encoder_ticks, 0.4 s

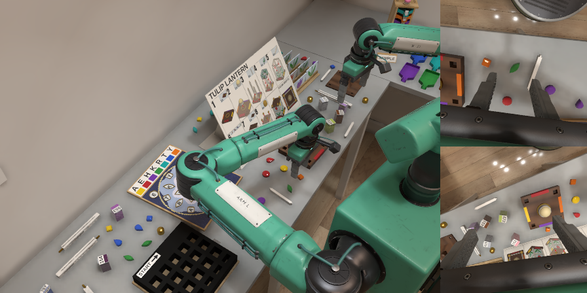R joints 130 74 -113 122 -73 98 -133, 438 -375 272, 0 0 -100, 0 100 0, 110. L joints 89 3 -92 105 89 -88 109, 415 -115 117, 0 0 -100, -13 99 0, 49. Torso joints 587. Base. Camera -71 677 1176, 50 -47 -73, -69 -73 -1
3531,2890,763,3437,1223,3162,536,110,3063,2081,997,3242,3056,1047,3291,49,587,0,0,2048

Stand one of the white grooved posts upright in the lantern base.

3530,2892,762,3436,1222,3162,533,110,3063,2079,997,3240,3056,1047,3291,49,587,5,70,1989
